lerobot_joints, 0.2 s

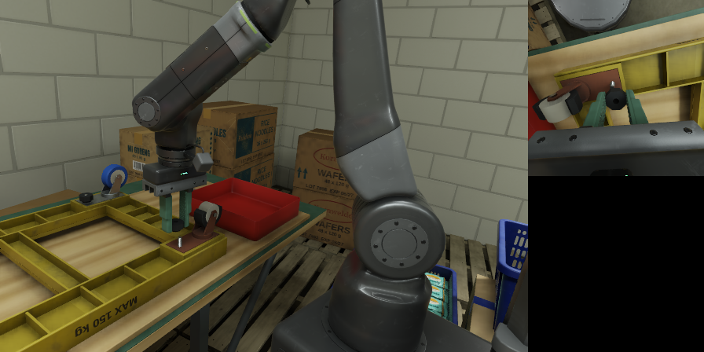R joints -33 26 106 0 48 -151, 414 151 111, 0 0 -100, -7 100 0, 29. Torso joints 464. Base. Camera -125 479 413, 66 -69 -30, -70 -71 8
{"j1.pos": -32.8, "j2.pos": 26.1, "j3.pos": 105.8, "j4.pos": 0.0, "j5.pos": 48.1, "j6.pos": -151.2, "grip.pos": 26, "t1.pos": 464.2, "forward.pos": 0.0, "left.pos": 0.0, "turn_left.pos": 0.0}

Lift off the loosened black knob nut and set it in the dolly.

{"j1.pos": -33.6, "j2.pos": 29.2, "j3.pos": 99.2, "j4.pos": 0.0, "j5.pos": 51.7, "j6.pos": -141.9, "grip.pos": 0, "t1.pos": 464.1, "forward.pos": -0.1, "left.pos": 0.1, "turn_left.pos": 0.0}
